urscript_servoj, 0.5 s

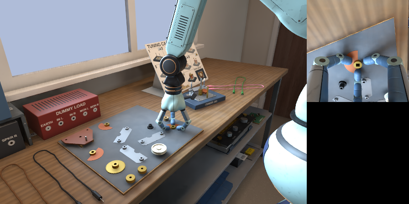R joints -12 36 120 -5 17 -114, 387 88 809, -1 0 -100, -65 76 0, 30, tips 0 -23 132, 20 11 133, -20 11 132. Torso joints 286. Base. Camera -57 641 1234, 64 -65 -40, -72 -69 -3
servoj([-0.2088, 0.6291, 2.0956, -0.0908, 0.3020, -1.9897])
rq_move(201)
set_thumb([0.000, -0.023, 0.132])
set_index([0.020, 0.011, 0.133])
set_middle([-0.020, 0.011, 0.132])
set_torso([0.286])
set_base([0.000, 0.000, 0.0000])

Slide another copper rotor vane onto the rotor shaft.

servoj([-0.2087, 0.6314, 2.0937, -0.0891, 0.3031, -1.9906])
rq_move(234)
set_thumb([0.000, -0.014, 0.132])
set_index([0.010, 0.006, 0.133])
set_middle([-0.011, 0.007, 0.132])
set_base([0.000, 0.000, 0.0001])
